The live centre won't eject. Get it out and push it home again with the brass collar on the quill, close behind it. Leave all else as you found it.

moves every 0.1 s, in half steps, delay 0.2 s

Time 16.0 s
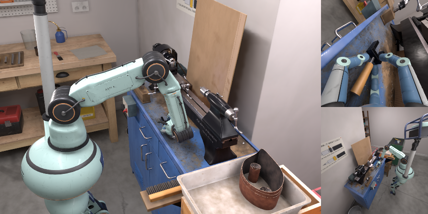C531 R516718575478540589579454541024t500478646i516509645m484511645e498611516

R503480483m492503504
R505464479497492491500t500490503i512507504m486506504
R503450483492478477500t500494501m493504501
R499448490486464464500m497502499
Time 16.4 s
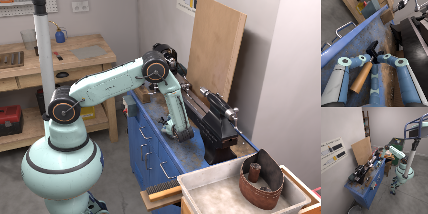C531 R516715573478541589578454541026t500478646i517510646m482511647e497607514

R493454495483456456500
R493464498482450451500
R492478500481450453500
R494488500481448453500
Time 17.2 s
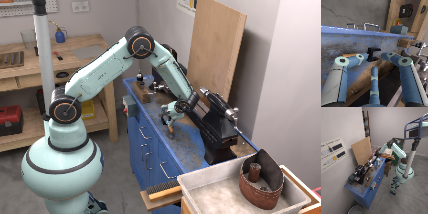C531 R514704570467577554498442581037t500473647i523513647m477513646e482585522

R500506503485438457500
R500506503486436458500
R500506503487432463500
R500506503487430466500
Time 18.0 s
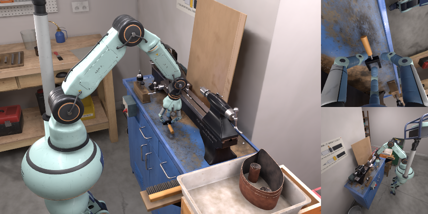C531 R514707570488598514408484535037t500473647i523513647m477513646e471579534

R501518504488426476500
R500518503489444483500
R499510501495472491500
hold
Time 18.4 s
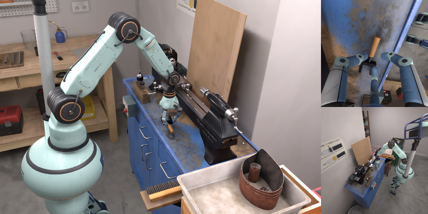C531 R515710571503600502402503482037t500473647i523513647m477513646e468579538

hold
hold
R503522500500500500500
R504542499
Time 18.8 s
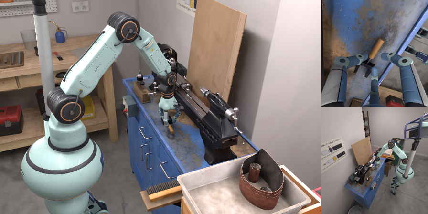C531 R515711571505600501403505475037t500473647i523513647m477513646e468579538

R504542499
R501530499
R500516500
Rt500505500i495497500m502498501
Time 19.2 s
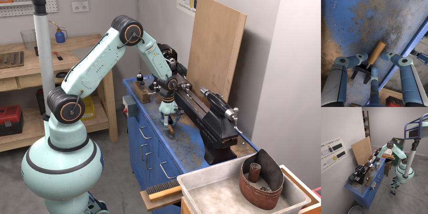C531 R516718571505600501403505475037t500473647i523513647m478513646e472584540

R500508500
R500506500499500499500t500505500i495497500m501498502
Rt500505500i496497500m503498500
Rt500505500i496497500m504497500
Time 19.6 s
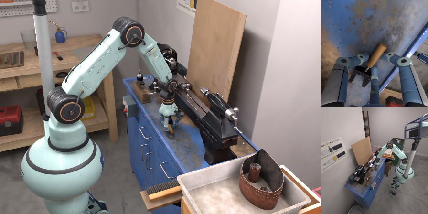C531 R515719570505600501403505475029t500478647i520511647m480512646e472584540

R501504501t500500499i495497500m505497500
Rt500500499m499500500
Ri495497500m499500500
Ri495497500
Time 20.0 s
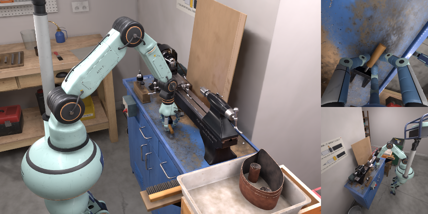C531 R515719570505600501403505475024t500478647i517510647m483510647e472584541

Ri495497500
Ri495496500
Ri495496499
Rt500508497i492494495m508495496
Rt500520490i477486483m524487485
Rt500531482i467479470m534480473
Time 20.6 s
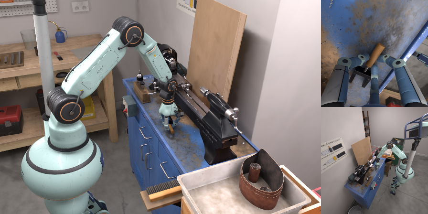C531 R515719570505600501403505475021t500478647i511508647m483509646e472584541

Rt500533479i470477470m529480475
R501496501t500532480i472479470m526481475
R501480501i472479471m526482476
R500464500
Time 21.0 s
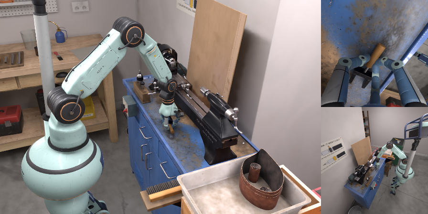C531 R516719570505600501403505475009t500480646i504507643m493507642e472584541

R499454499
R500456500
R500470500
hold
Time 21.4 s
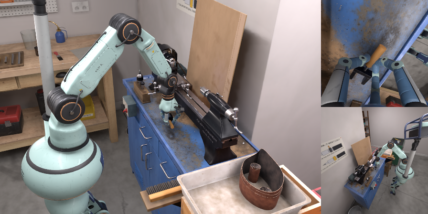C531 R516711570505600501403505475009t500481646i503508643m493507642e469579538

hold
hold
R500482500500498500500
R500460497497496500500
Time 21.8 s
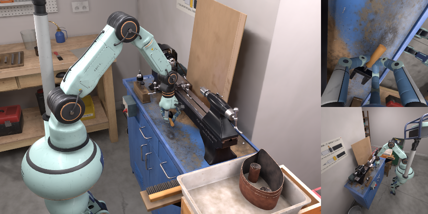C531 R516709570505600501403505475009t500481646i503508643m493507642e468578538

R505438493492490500500
R508426488484482501500
R515420481474474502500m526481475
R521422472467470500500
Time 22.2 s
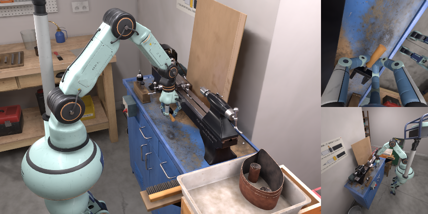C531 R517697569505600495406503467009t500481646i503508643m493507642e463573535

R524424467460468499500
R524426467456470497500
R525428468452472495500
R527428470451476494500
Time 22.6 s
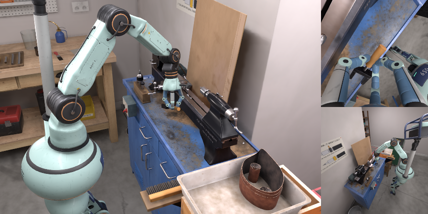C531 R521681562510595470415492447009t500481646i503508643m493507642e459571536

R528426474449480492500
R529426476449482490500
R530428480452486487500
R532428481452490484500
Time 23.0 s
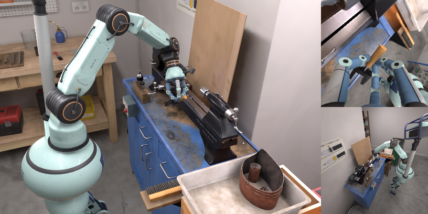C531 R528665555522577441424476440009t500481646i503508643m493507642e458573540

R533428483454494483500
R536428483455498481500
R536430483457500480500
R539430486458500476500
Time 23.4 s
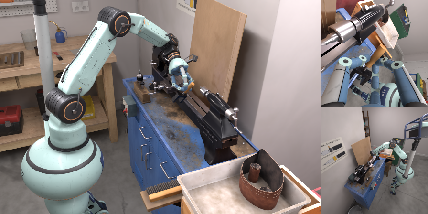C531 R535649550533551421423466446009t500480646i503507643m493507642e460576545

R541430492463502472500
R545432496467504468500
R551438502476502462500
R556450508485500457500
